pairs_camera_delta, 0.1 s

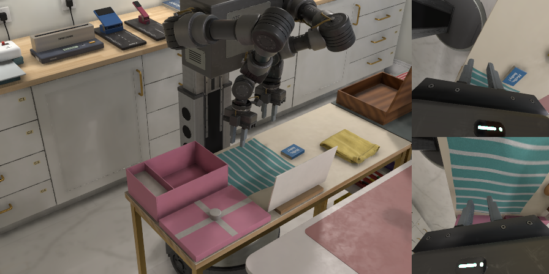R 113 16 1777, -7 89 45, 81 31 -50, 30. L 244 -80 1930, 1 85 53, 81 31 -50, 30. Base. Camera 1053, -1 -84 -54

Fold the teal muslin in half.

R: position x=-1 y=+1 z=+0 | L: position x=+0 y=+0 z=+0 | base forward=+0 left=+0 turn_left=-6.4
